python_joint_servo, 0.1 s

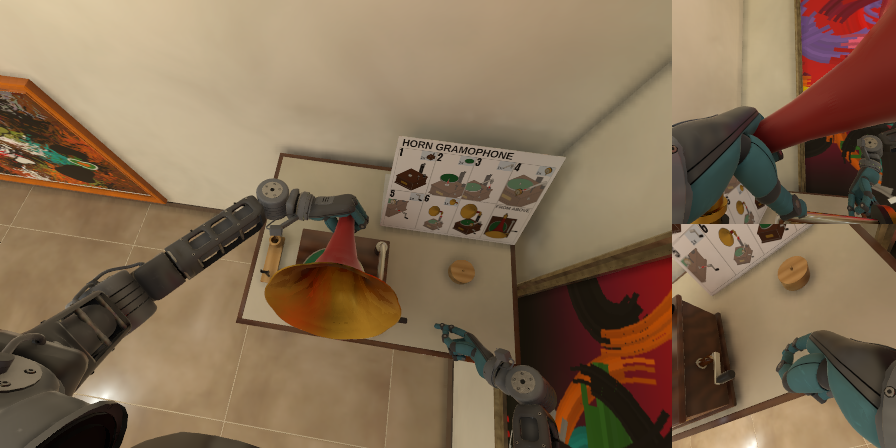R joints -18 26 -6 90 63 -60 28, 317 -210 78, -34 80 -50, 74 -10 -66, 0, tips 32 78 94, 29 110 122, 5 40 64, -10 38 58. L joints 9 29 -29 84 124 -56 -68, 450 57 272, -16 -83 -54, -56 53 -64, 23, tips 14 2 124, 19 -35 72, 6 -36 69, -9 -35 63. Torso joints 721. Base. Head 24 69. Camera 211 23 939, 33 15 -93, 41 -91 0
right.servo_j([-0.317, 0.450, -0.111, 1.579, 1.107, -1.044, 0.493])
right.gripper.move(0.000)
right.move_thumb(0.032, 0.078, 0.094)
right.move_index(0.029, 0.110, 0.122)
right.move_middle(0.005, 0.040, 0.064)
right.move_ring(-0.010, 0.038, 0.058)
left.servo_j([0.163, 0.503, -0.510, 1.467, 2.169, -0.971, -1.182])
left.gripper.move(0.023)
left.move_thumb(0.014, 0.002, 0.124)
left.move_index(0.019, -0.035, 0.072)
left.move_middle(0.006, -0.036, 0.069)
left.move_ring(-0.009, -0.035, 0.063)
torso.move(0.721)
base.move(0.000, 0.000, 0.000)
head.move(0.421, 1.199)

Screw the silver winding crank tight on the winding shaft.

right.move_thumb(0.033, 0.078, 0.094)
left.servo_j([0.169, 0.502, -0.519, 1.451, 2.175, -0.971, -1.190])
left.gripper.move(0.025)
left.move_index(0.020, -0.037, 0.068)
left.move_middle(0.006, -0.039, 0.063)
left.move_ring(-0.010, -0.038, 0.060)
